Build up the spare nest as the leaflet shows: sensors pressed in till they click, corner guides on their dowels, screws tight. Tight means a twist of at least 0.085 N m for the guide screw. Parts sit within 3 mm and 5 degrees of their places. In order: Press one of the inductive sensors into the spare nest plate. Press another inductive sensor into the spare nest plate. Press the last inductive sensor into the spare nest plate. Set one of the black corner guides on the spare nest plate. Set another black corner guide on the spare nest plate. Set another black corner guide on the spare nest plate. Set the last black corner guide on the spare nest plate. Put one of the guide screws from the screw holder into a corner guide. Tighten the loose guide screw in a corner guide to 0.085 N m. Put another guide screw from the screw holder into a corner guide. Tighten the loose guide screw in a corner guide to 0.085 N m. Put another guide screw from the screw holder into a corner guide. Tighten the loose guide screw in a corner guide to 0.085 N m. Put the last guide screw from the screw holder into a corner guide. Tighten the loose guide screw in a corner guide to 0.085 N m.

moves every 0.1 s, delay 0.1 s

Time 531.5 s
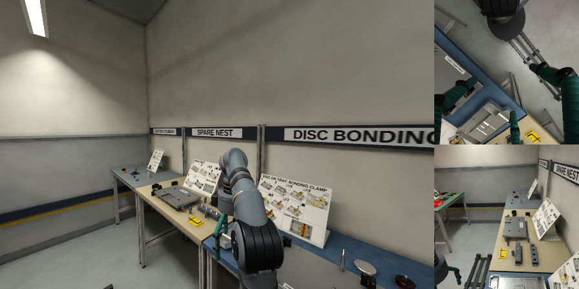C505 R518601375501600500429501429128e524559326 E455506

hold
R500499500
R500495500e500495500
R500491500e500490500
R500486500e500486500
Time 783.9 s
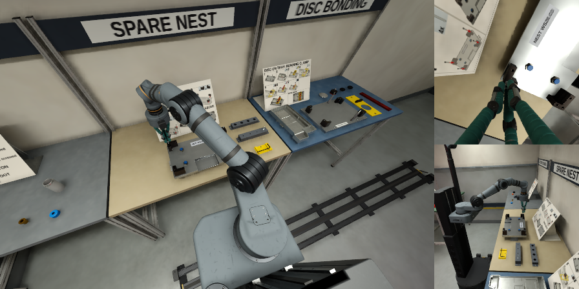C551 R436666391501600500600499501009e478582353 E483552

R500507500500494500500
R500504500500500500500
R500502500500522500500
R500502500500546500500
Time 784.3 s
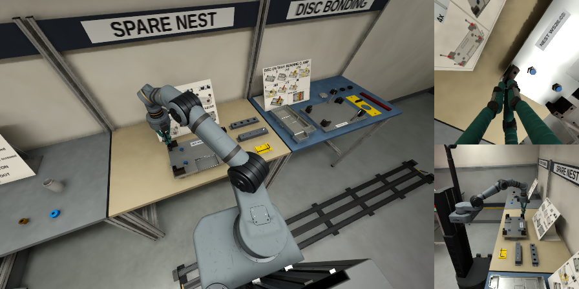C551 R435670391501600501599499512009e478583353 E483552

R500502500500557500500
R500502500499559500500
R500502500499559500500e501504502
R500502500500559500500
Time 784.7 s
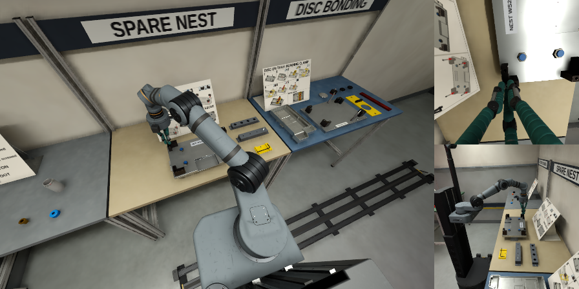C551 R435670391500600500579500439009e478583353 E483552

R500502500500558500500
R500502500500558500500
R500501500500559500500e501504501
R500501500500559501500
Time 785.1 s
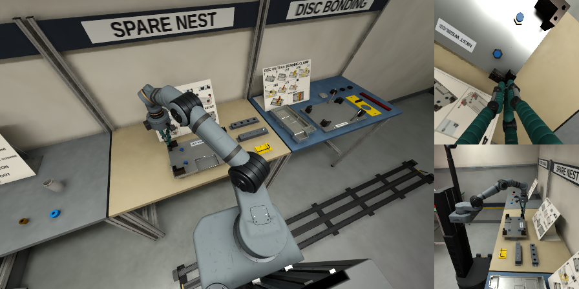C551 R435670391500600501503501400009e479584353 E483552

R500501500500559501500
R500501500500558500500
R500501500499558500500
R500501500500558500500
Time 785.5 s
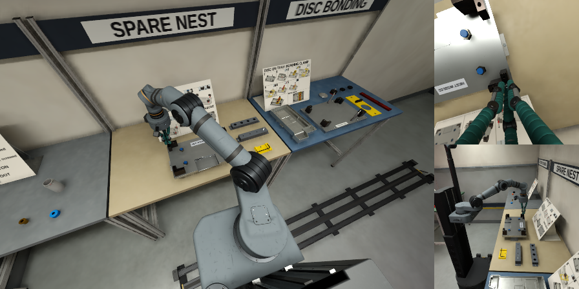C551 R435670391500600501424501435009e479585353 E483552

R500501500500558500500e501505500
R500501500500558500500
R500501500500558501500
R500501500500558500500
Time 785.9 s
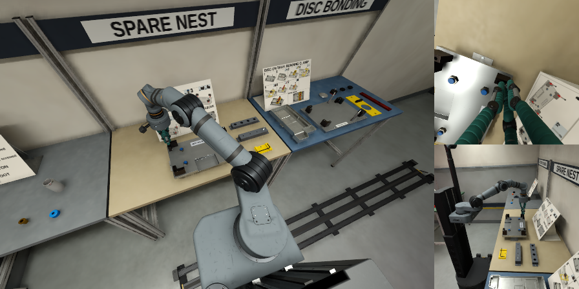C551 R435670391500600501400500506009e479586353 E483552

R500501500500558500500
R500501500500558500500e501507501
R500502500500558500500
R500502500500558500500
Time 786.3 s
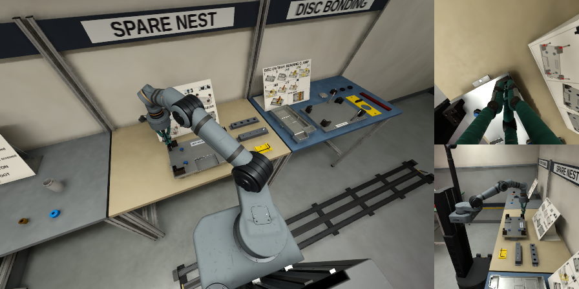C551 R435670391500600501451499587009e480587353 E483552

R500501500500558500500
R500501500500558500500
R500501500500559500500
R500501500500554500500
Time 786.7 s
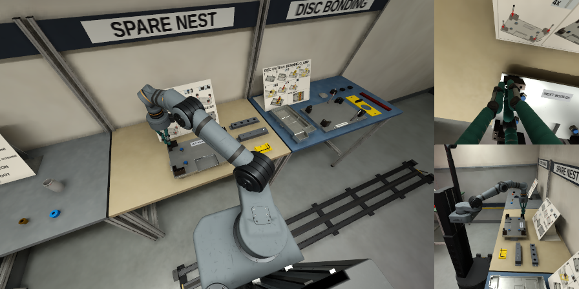C551 R435670391501600501525499597009e480588354 E483552

R500501500500534500500
hold
hold
hold
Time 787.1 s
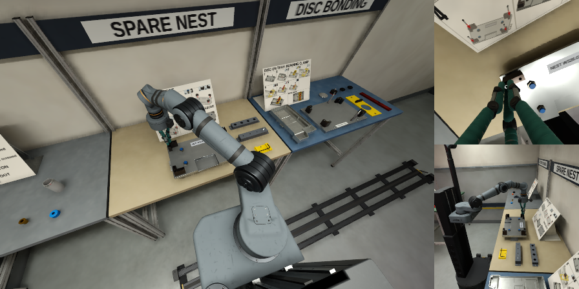C551 R435670391501600501578499563009e480589354 E483552

R500501500500496500514
R500501500500488500510
R500501500500471500500
R500500500500454500500e500500500
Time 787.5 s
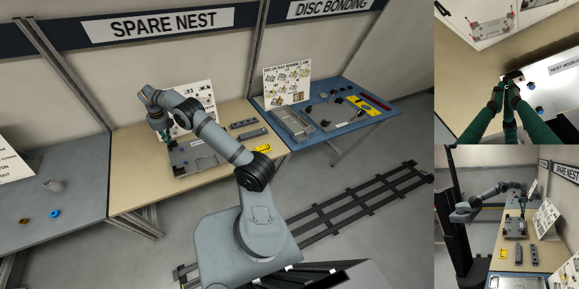C551 R435670391501600501572499569013e480589354 E483552

R500500500500447500500
R500500500500446500500
R500500501500446500500
R499499501500446500500
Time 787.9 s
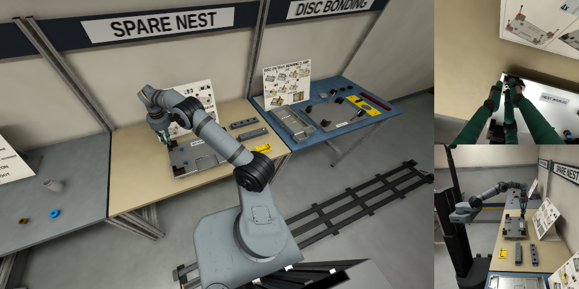C551 R436670391501600501506499600019e480588354 E483552

R500499500500446500500
R500500500500446500500
R500500500500446500500
R499500500500445500500
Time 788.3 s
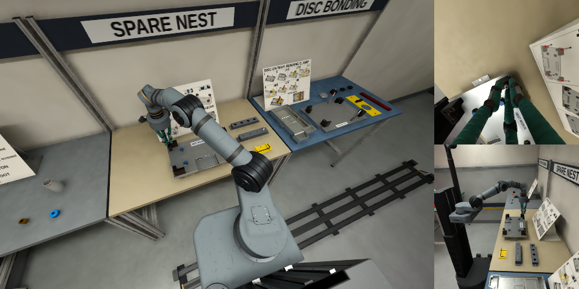C551 R435670391500600501431500572019e480586353 E483552

R500500500500445500500e501500500
R500500500500446500500
R501500501500446500500
R500500500500446500500
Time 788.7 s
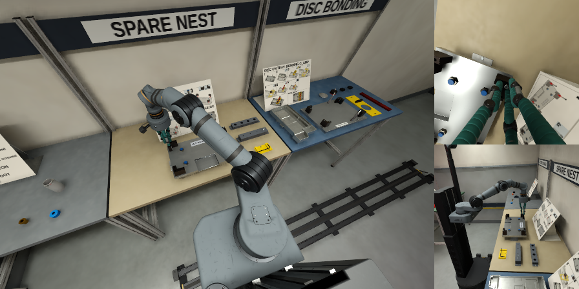C551 R435670391500600501400500498019e479586353 E483552

R500500500500446500500
R500500500500446500500
R500500500500446500500
R499499499500446500500e500502500
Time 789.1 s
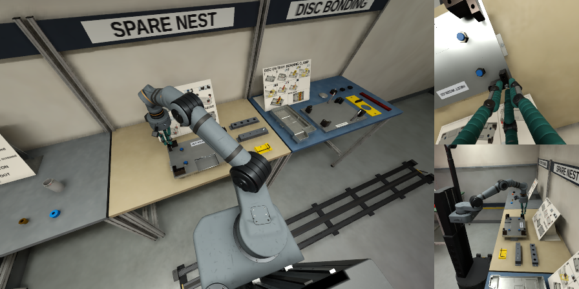C551 R436670391500600501427500432019e479584353 E483552

R500499500500446500500
R501500501500446500500
R500500500500446500500
R499500500500446499500
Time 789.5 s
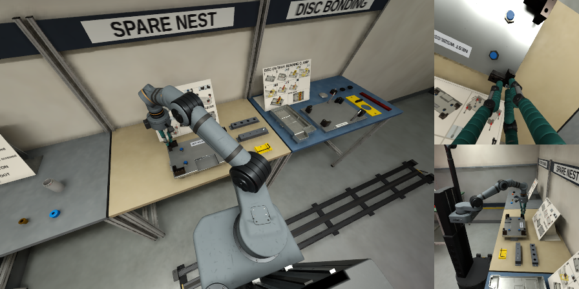C551 R435670391499600500510500401019e479584353 E483552

R500500500500445499500
R500500499500445500500
R501500500500446500500
R500500500500450500500
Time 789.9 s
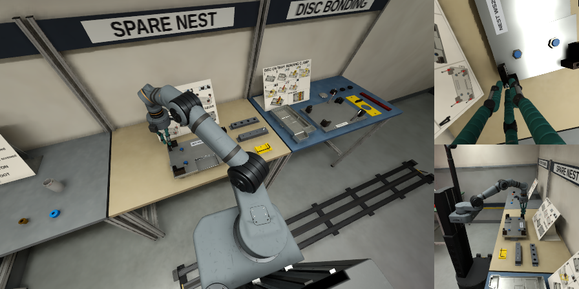C551 R435670391500600500580500440019e479583353 E483552

R499500500500469500500
R500500500500489500500
hold
hold
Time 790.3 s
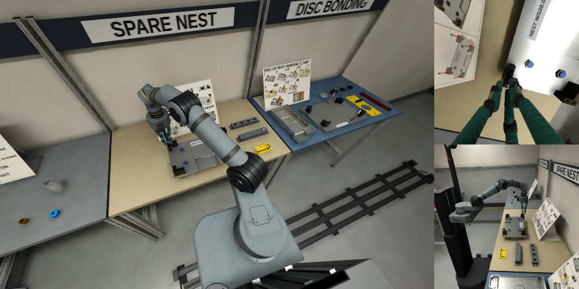C551 R435670391500600500599500484019e478583353 E483552

R499500500500505500481
R499500500500512500500e502503500
R500500500500530500500
R501500500500549500500
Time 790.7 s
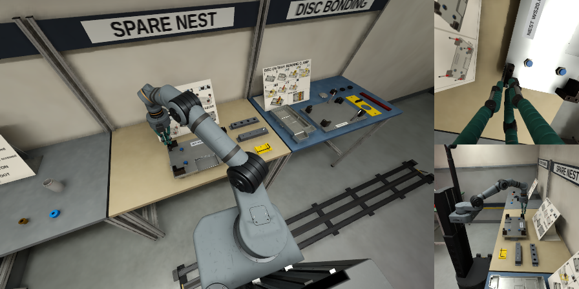C551 R435670391500600500598500479016e478583353 E483552

R500500500500557500500
R500500500500558500500
R500500500500559500500e502502500
R500500500500559500500
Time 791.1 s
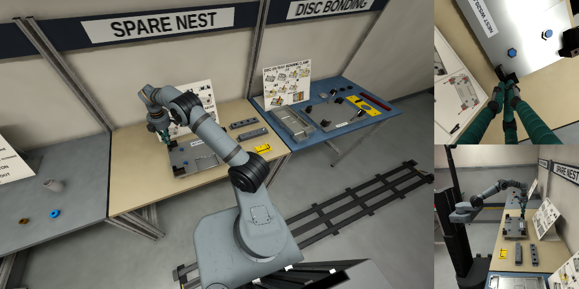C551 R435670391500600500551500414009e479583353 E483552

R500500500500558500500
R500500500500558500500
R500500500500558500500
R500500500500558500500e502504500
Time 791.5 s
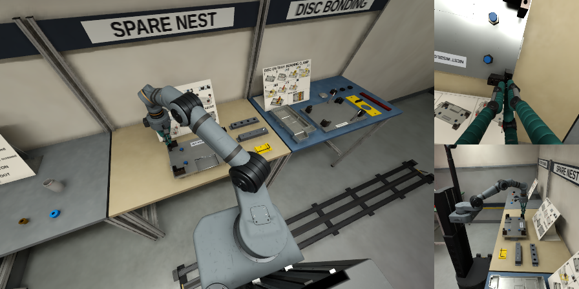C551 R435670391500600501476501403009e479584353 E483552

R500500500500559500500
R500500500500559501500
R500500500500558500500
R500500500500558500500
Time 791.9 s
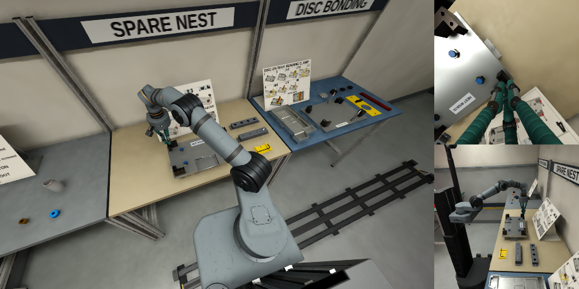C551 R435670391500600501405500468009e480585353 E483552

R500500500500559500500
R500500500500559500500e502505500
R500500500500558500500
R500500500500555500500
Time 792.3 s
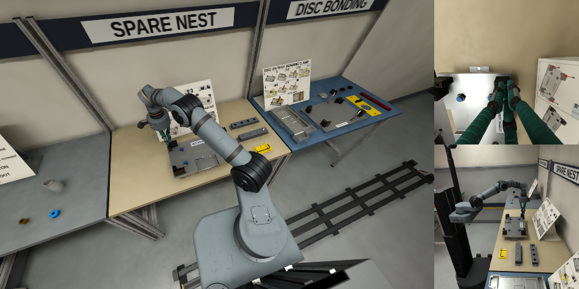C551 R435670391500600501410500544009e479586353 E483552

R500500500500542500500
R500500500500527500500
R500500500500521500500
R500500500500520500500
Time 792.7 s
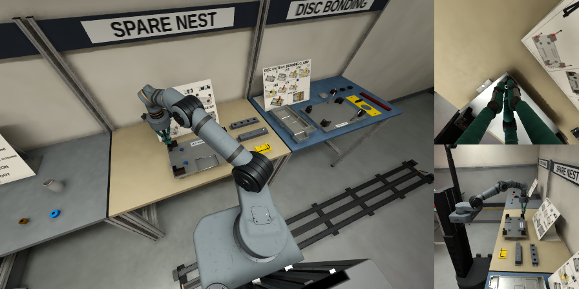C551 R435670391500600501465500593009e480587354 E483552

R500500500500519500500
R500500500500519500500
R500500500500519500500
R500500500500519500500e502505500
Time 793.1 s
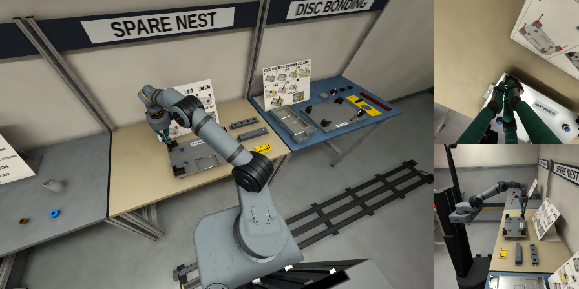C551 R435670391500600501494499600009e480587354 E483552

R500500500500519500500
R500500500500519500500
R500500500500519500500
R500500500500519500500
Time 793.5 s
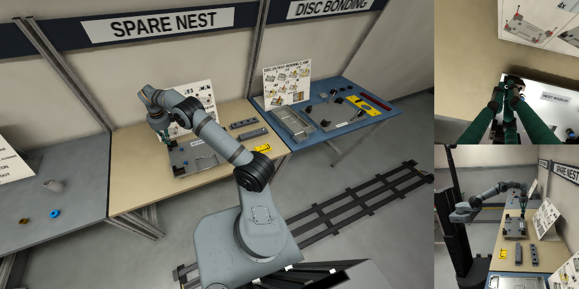C551 R435670391500600501523499597009e480589354 E483552

R500500500500519500500
R500500500500519500500
R500500500500519500500
R500500500500519500500
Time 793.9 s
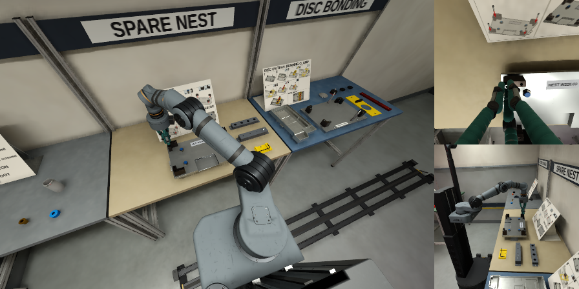C551 R435670391500600501551499586009e480589354 E483552

R500500500500519500500
R500500500500518500500
R500500500500511500500
hold
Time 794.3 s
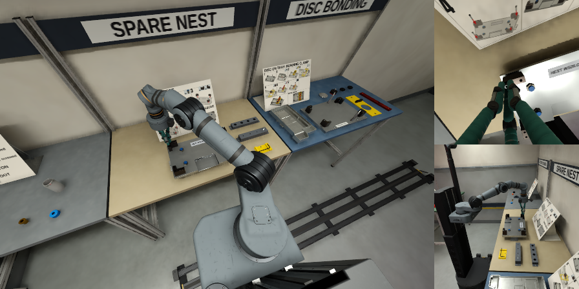C551 R435670391500600501573499568009e480589354 E483552

hold
R500500500500495500515
R500500500500488500510
R500500500500471500500
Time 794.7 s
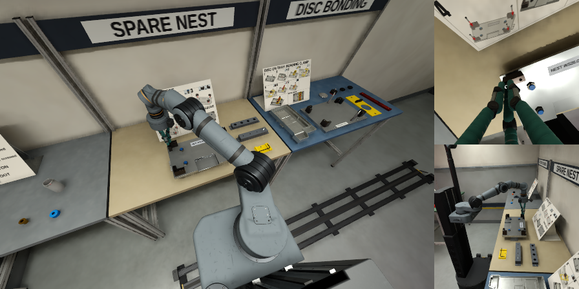C551 R435670391500600501573499568009e480589354 E483552

R500500500500454500500
R500500500500447500500
R499500500500446500500e500499499
R500500500500446500500
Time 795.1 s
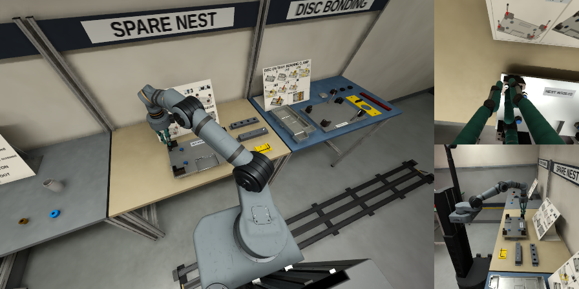C551 R436670391501600500532499595019e480588354 E483552

R500500500500446500500
R500499500500446500500
R500500500500446500500
R500500500500446500500
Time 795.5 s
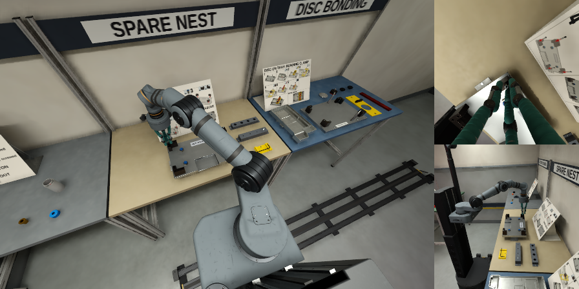C551 R435670391500600501443500582019e479586353 E483552

R500500500500446500500
R500500500500446500500e501501500
R500500500500446500500
R500500501500445500500
